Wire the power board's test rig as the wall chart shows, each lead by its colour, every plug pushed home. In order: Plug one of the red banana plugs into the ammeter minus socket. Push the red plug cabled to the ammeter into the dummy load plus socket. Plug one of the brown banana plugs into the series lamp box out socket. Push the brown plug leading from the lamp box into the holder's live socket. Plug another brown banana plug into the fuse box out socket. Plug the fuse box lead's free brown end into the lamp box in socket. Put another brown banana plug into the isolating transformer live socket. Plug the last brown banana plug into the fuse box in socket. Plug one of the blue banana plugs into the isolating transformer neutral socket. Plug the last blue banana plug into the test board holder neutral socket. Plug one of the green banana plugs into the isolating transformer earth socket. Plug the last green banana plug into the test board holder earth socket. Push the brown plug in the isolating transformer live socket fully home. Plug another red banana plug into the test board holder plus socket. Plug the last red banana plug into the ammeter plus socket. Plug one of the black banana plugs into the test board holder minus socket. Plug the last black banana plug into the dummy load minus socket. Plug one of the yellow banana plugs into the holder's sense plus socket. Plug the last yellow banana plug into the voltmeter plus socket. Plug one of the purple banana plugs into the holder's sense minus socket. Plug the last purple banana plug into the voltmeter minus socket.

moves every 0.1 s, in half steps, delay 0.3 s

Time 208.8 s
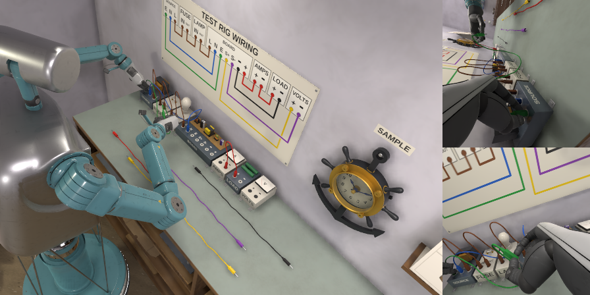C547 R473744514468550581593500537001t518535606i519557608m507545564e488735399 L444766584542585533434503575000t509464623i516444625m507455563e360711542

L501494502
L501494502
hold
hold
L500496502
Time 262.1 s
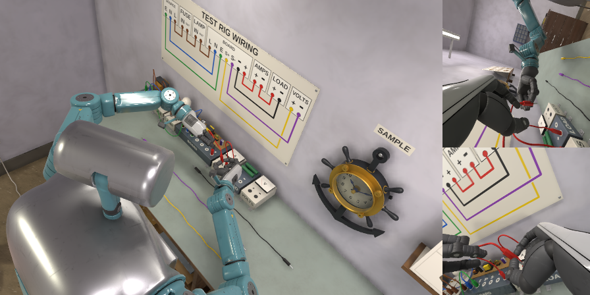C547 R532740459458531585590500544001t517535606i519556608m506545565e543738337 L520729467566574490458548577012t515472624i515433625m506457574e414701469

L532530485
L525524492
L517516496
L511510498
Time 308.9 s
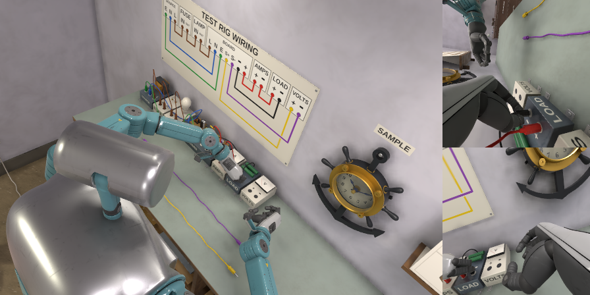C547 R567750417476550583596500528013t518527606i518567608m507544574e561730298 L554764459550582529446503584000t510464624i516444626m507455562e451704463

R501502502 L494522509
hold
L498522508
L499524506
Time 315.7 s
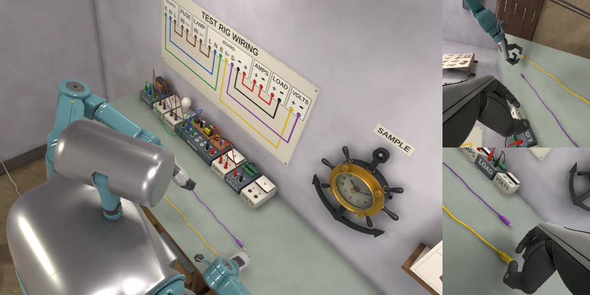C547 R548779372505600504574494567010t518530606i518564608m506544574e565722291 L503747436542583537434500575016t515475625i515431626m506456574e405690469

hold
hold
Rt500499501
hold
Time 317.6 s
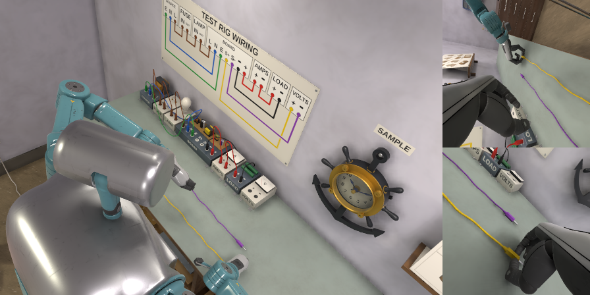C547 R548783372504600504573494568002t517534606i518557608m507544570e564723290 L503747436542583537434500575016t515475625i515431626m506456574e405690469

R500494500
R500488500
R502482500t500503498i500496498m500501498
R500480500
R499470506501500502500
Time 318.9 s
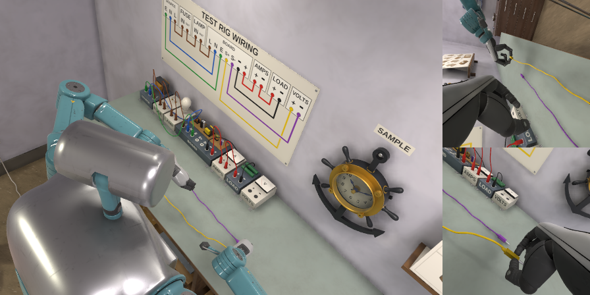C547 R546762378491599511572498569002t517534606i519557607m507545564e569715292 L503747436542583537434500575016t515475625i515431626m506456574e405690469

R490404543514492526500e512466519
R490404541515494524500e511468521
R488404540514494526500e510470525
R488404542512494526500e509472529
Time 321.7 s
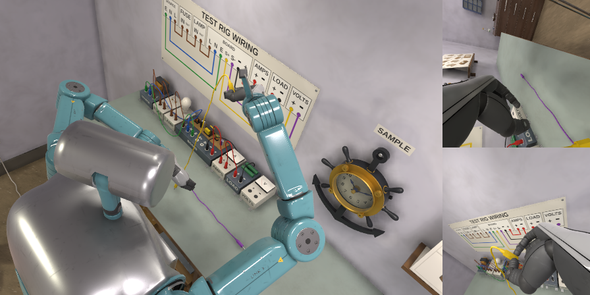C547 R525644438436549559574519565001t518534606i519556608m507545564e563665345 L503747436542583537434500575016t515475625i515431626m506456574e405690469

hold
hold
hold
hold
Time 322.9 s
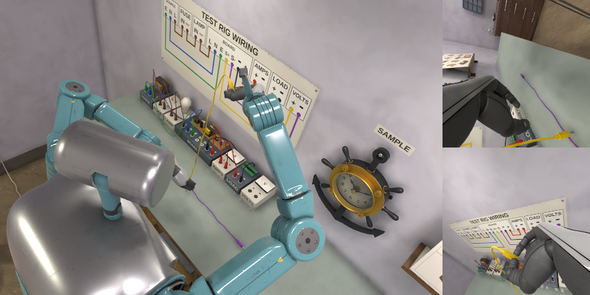C547 R525643438436549559574518565001t518534606i519556608m507545564e563665345 L503747436542583537434500575016t515475625i515431626m506456574e405690469

hold
hold
hold
hold
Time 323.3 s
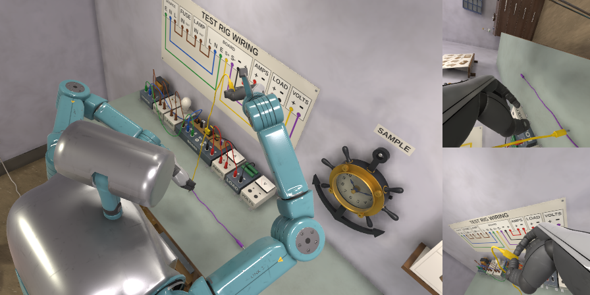C547 R525643438436549559574518565001t518534606i519556608m507545564e563665345 L503747436542583537434500575016t515475625i515431626m506456574e405690469

hold
hold
hold
hold
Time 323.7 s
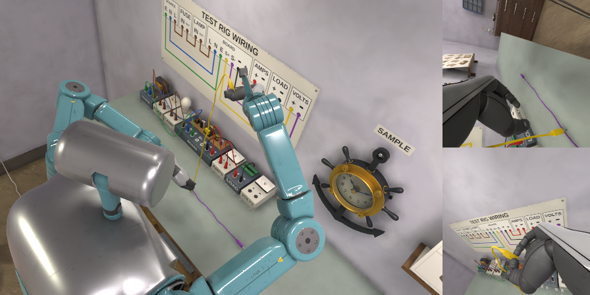C547 R525643438436549559574518565001t518534606i519556608m507545564e563665345 L503747436542583537434500575016t515475625i515431626m506456574e405690469

L502512511499500506500t500499500i500502500
L503526521498500510500t501493499i501507499
L507544537496502517500t500498500i500502500e525492506
L509558546495502521500e537492507
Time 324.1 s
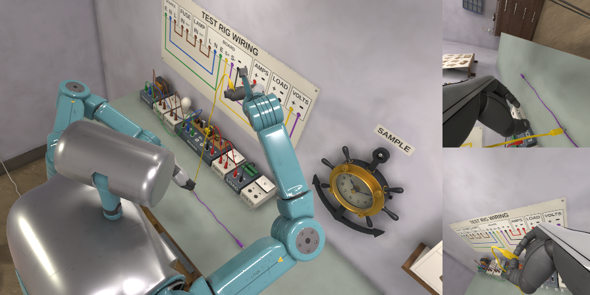C547 R525643438436549559574518565001t518534606i519556608m507545564e563665345 L503747437541583537434500575016t515475625i515431626m506456574e405690469

L514562543496500517500e542500506
L517560533497500512500
L516550520499500506500
L513538514
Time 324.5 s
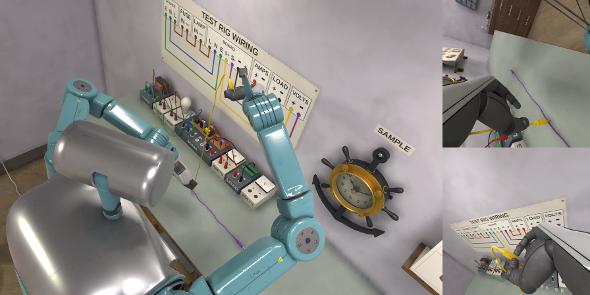C547 R525643438436549559574518565001t518534606i519556608m507545564e563665345 L504757444531589534435494575012t515472624i515434626m506456574e410689470

L508530508
L506522508
L505516505
L503510505
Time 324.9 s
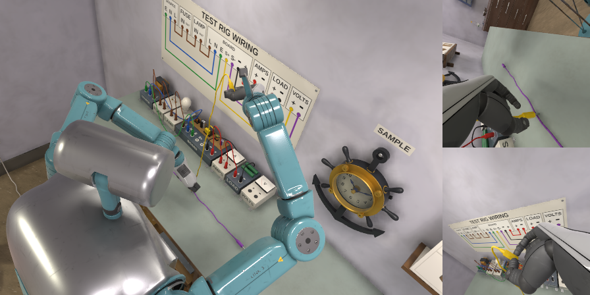C547 R525643438436549559574518565001t518534606i519556608m507545564e563665345 L507767449527590533435492575013t515472624i515434626m506456574e417692471

L501506502
hold
hold
hold
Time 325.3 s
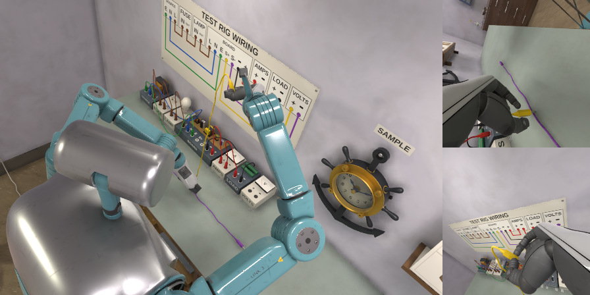C547 R525643438436549559574518565001t518534606i519556608m507545564e563665345 L508771450527590533435492575013t515472624i515434626m506456574e418693470

hold
hold
L500502500
L498504500
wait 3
L500500500498514501500t500495500i500506500
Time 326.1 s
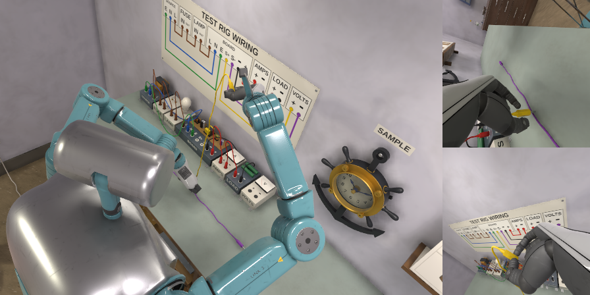C547 R525643438436549559574518565001t518534606i519556608m507545564e563665345 L508771450527590533435492575013t515472624i515434626m506456574e418694470

L500500502496530501500
L501500504496536501500t500495500i501506500
L501500502494534501500t500495500i501506500
L502498500496524499500t500495500i501506500
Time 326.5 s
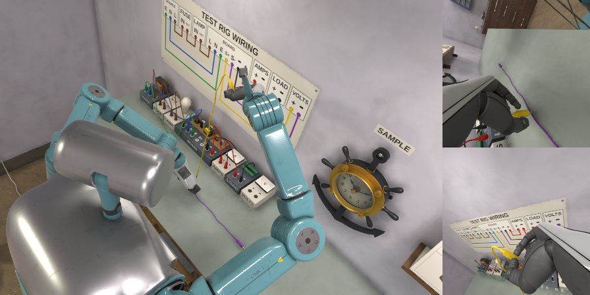C547 R525643438436549559574518565001t518534606i519556608m507545564e563665345 L508771450529591530440493580009t515470625i515436626m506456574e419693471

L502498500498512500500t500495500i501506500
Lt500497499i500505499
Lt500490497i501511496m500500498
Lt501485495i502516494m500500497
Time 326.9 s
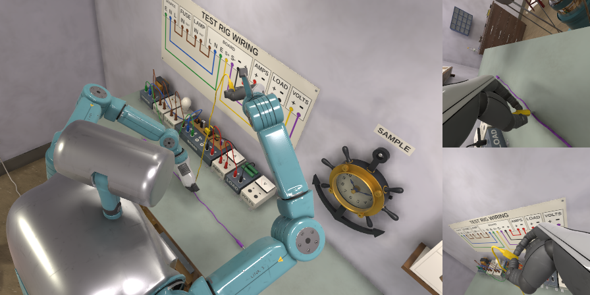C547 R525643438436549559574518565001t518534606i519556608m507545564e563665345 L508771450534592521458495590002t515466625i516442626m506456574e420694471

Lt501483495i503516494m500500497
Lm500500497
Lm500500497
Lm500500497
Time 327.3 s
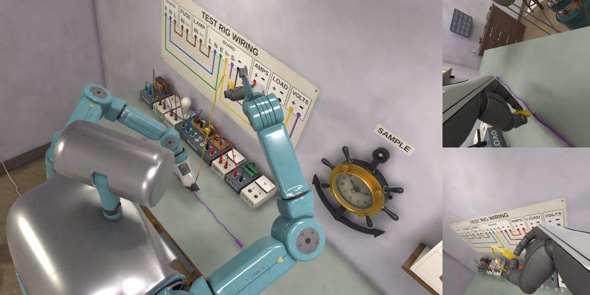C547 R525643438436549559574518565001t518534606i519556608m507545564e563665345 L508771450534592520458495591000t515465625i516444626m506456572e421694471

R502502500
R504512499 L499492504500498498500t502485495m500500497
R509528496 L498484510500496498500
R518552494500502498500 L497470522501494496500
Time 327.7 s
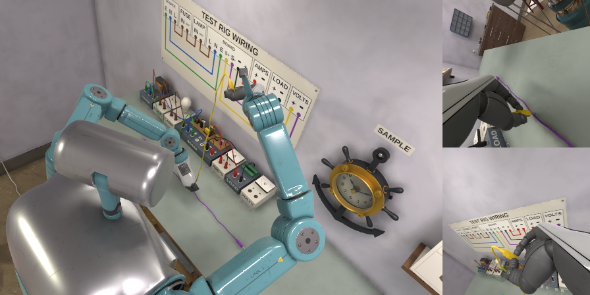C547 R525643438436549559574518565001t518534606i519556608m507545564e563665345 L508771450534592520458495591000t515464625i517444626m506456568e421694471

R525574492e525546473 L494462533501492494500m500500497
R529590491500502498500 L492460551502490492500
R531598489500504500500 L489466563504488493500
R533602490500504500500 L486474573503488495500
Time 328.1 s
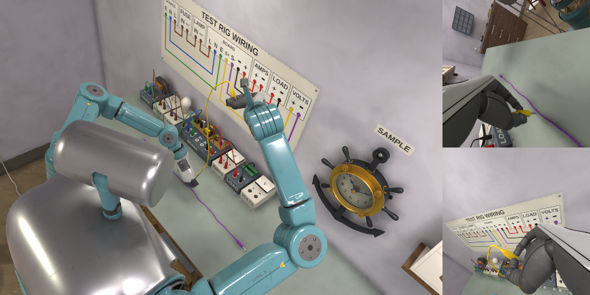C547 R528651437437549560575518564001t518534606i519556608m507545564e566669343 L508767453536591522455496589000t515464625i517444626m506456566e418693471

R534602488500502498500 L487480579501488494500e476492498
R532602487500502498500e515564456 L486482583502488492500
R531602491500504498500e509560457 L486482583504488493500
R524600496500506498500e503558464 L486482583504488493500
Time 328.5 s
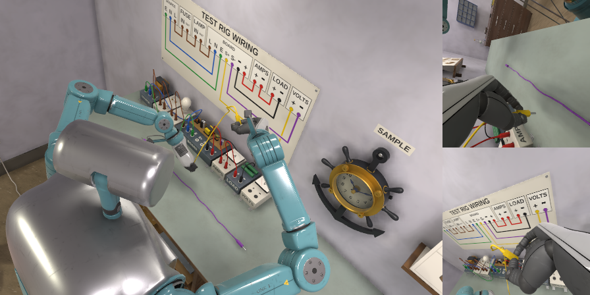C547 R535672435438549562576517563001t518534606i519556608m507545564e571683335 L505760467538589527448497585000t515464625i517444626m507456563e411691470

R515602499501508496500 L486482583504488493500
R504604507503512495500 L486484581504488493500
R495604513504516493500 L489484578504488493500
R487604518504518493500 L497492569501492494500
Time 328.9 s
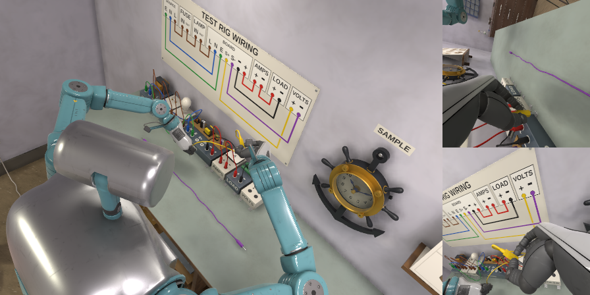C547 R541694434442550564579515560001t518534606i519556608m507545564e573697327 L502756485540586532440498580000t515464625i517444626m507456563e408690470

R485604519504518491500e466570506 L509500558501494496500
R485606519506518491500e459572506 L520508546
R487604519506518491500e455572507 L526514535
R487598518504518493500e453568509 L528516528
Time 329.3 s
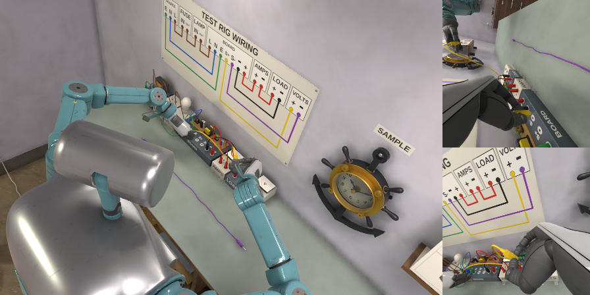C547 R540716437452551571586510551001t518534606i519556608m507545564e569712325 L501753501542583536435500576000t515464625i517444626m507456563e408692469

R487584518504516493500e453558507 L527516523
R491564512503512495500e462542505 L520512517
R494542507503506497500 L514508512
R497520503500504498500 L507502506502498500500
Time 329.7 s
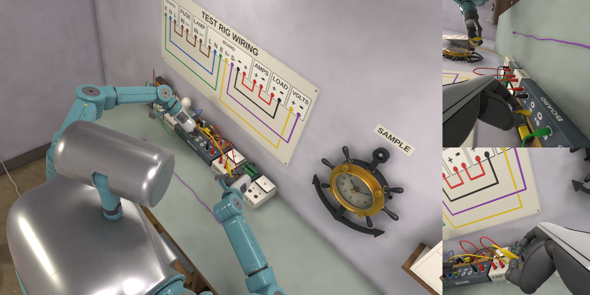C547 R538738441464551578592503540001t518534606i519556608m507545564e560727327 L506756508542583537434500575000t515464625i517444626m507456563e417695470

hold
hold
hold
hold
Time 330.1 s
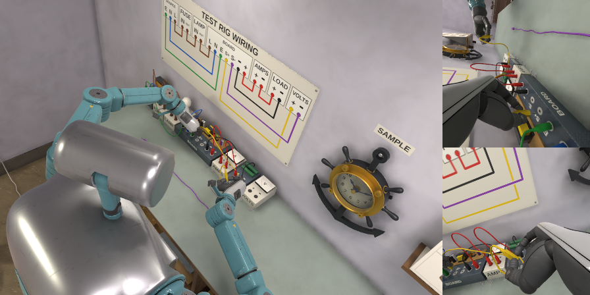C547 R537745443469550581593500536001t518534606i519556608m507545564e554733328 L509757510541583537434500575000t515464625i517444626m507456563e422696470

hold
L500502502494498499500
L500504502490494500500
L500508502485490501500
L500508502485490501500
L500508500487492501500
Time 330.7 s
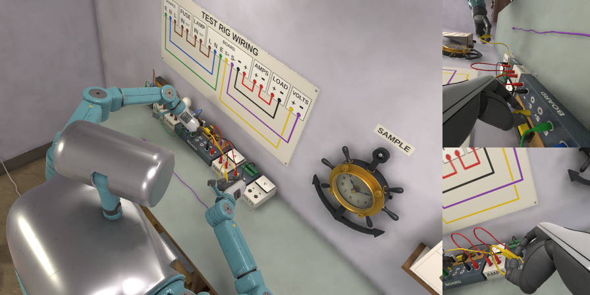C547 R537745442469550581593500536001t518534606i519556608m507545564e554733328 L509757511542583537433501574000t515464625i517444626m507456563e423696470

L500508500492494500500
L500510500
L500510500
L500508500
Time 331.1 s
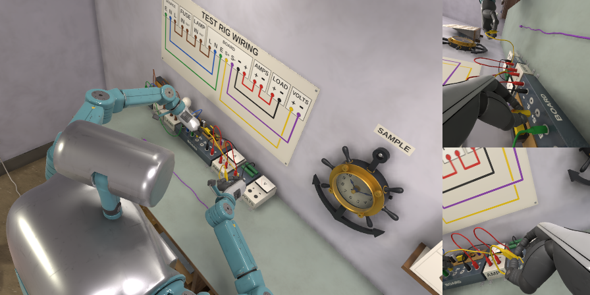C547 R537745443469550581593500536001t518534606i519556608m507545564e554733328 L509759511539587531428507569000t515464625i517444626m507456563e425698470

L500506500
L500506500
hold
hold
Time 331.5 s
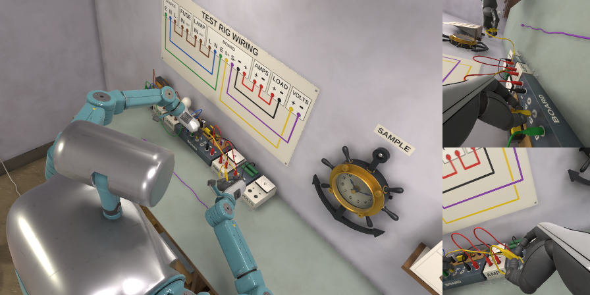C547 R537745443469550581593500536001t518534606i519556608m507545564e554733328 L509761511539587530427509568000t515464625i517444626m507456563e425699470

Lt503482494i503519493m500499500
L498504501500500498500t503475490i504526488
Lt504474489i503527487
L496506501
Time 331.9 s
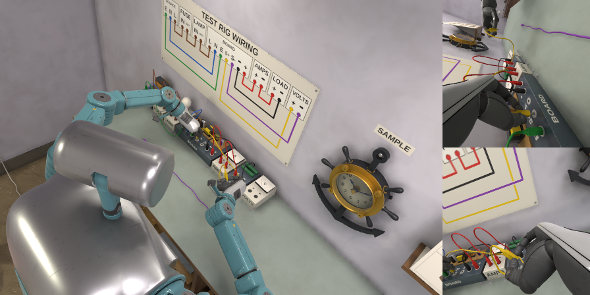C547 R537745442469550581593500536001t518534606i519556608m507545564e554733328 L509761511539587530427509568000t514464625i517444626m507456563e425699470

L498506501500500500500
L498510501
L498516501
L495522503
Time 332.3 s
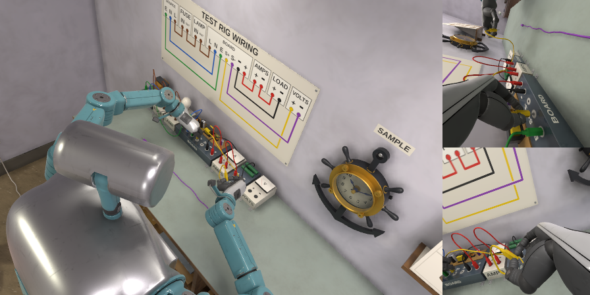C547 R537745442469550581593500536001t518534606i519556608m507545564e554733328 L509761511540587530427510568000t513463624i517444626m506455563e425699470

L493526502
L493524502
L493526502
R501502502 L493528502
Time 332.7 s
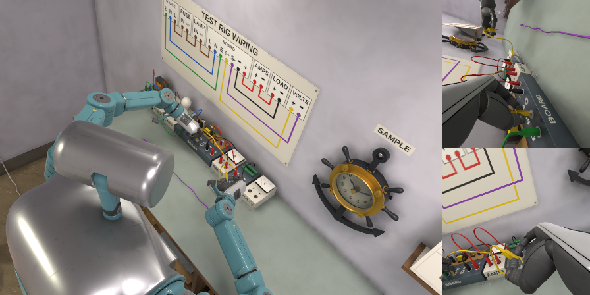C547 R537745442469550581593500536001t518534606i519556608m507545564e554733328 L509763511540586530428510568000t512463624i517444626m507455563e425701469

L493526504
L492524506
hold
L497524505
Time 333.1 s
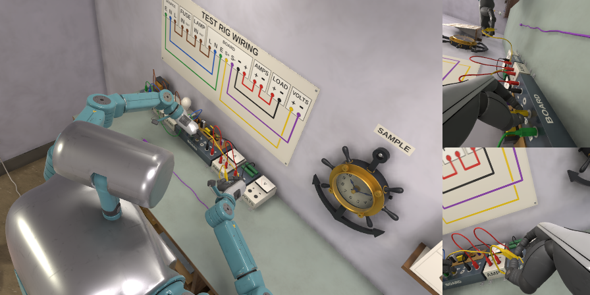C547 R536745442469550581593500536001t518534606i519556608m507545564e554733328 L508764510541586530428511568000t510462624i516443626m507455563e425702469

L497524503
L498524501
L498524501
L496524499
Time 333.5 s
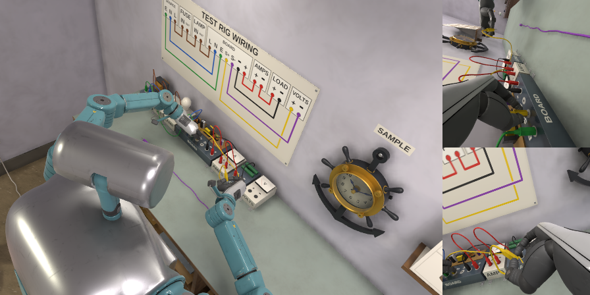C547 R537745442469550581593500536001t518534606i519556608m507545564e554733328 L508764511541586530428511568000t510461623i516443627m507455563e425702469

hold
L494524501
L492524500
L491524502
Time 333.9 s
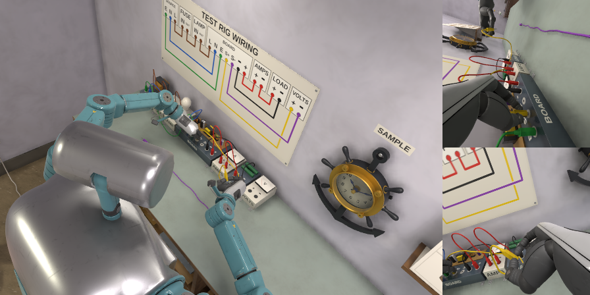C547 R537745442469550581593500536001t518534606i519556608m507545564e554733328 L508765510541586530427511568000t509461623i516443626m507455563e425702469

L493524504
L494524507
L497522505
L497518503
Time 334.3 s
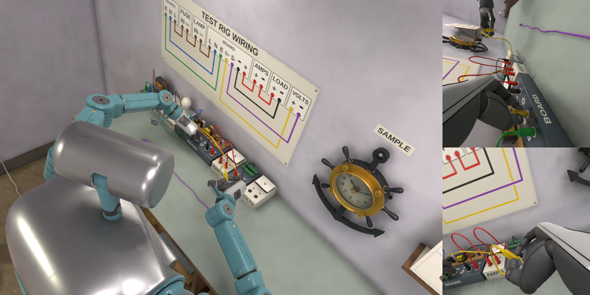C547 R537745442469550581593500536001t518534606i519556608m507545564e554733328 L508765510541586530428511568000t509461623i516443627m507455563e424702469

hold
hold
L500506502
L502498500
L502496500
